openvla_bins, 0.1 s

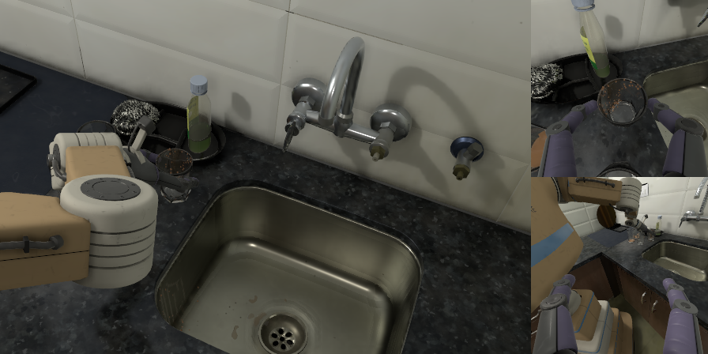R -28 360 397, -53 -37 76, 84 -16 51, 126, tips 0 -74 146, 0 74 147. L -167 -14 1010, 41 1 91, 80 47 -36, 72, tips 0 49 146, 0 -40 147. Camera 1643, 7 -68 -73

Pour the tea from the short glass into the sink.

128 128 128 128 128 128 255 128 128 128 128 128 128 128 128 128 128 128 128 168 128 126 128 128 129 128
